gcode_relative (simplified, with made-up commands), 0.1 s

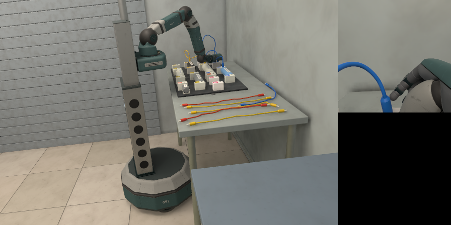R 653 339 881, 38 76 -52, 92 -29 25, 14, tips 16 27 124, 15 68 125, 6 43 73. Base. Camera -169 -1700 1371, 16 91 -39, 97 -22 -10

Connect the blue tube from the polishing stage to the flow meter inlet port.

G91 G1 X-3.8 Y-7.1 Z7.0 A0.0 B0.0 C-0.5 S13.8
